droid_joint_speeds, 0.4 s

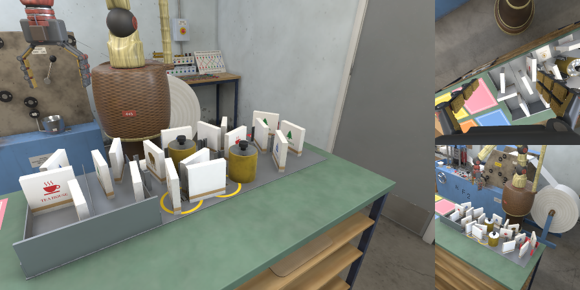R joints 13 8 29 101 0 42 -14, 523 -121 300, 0 0 -100, 0 100 0, 132. Torso joints 410. Base. Camera 1312 213 456, -89 16 -43, 17 99 1

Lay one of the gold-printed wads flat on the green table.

[0.01, -0.02, 0.00, 0.02, 0.00, -0.01, -0.01, 0.00, 0.000, 0.126, 0.075, 0.472]
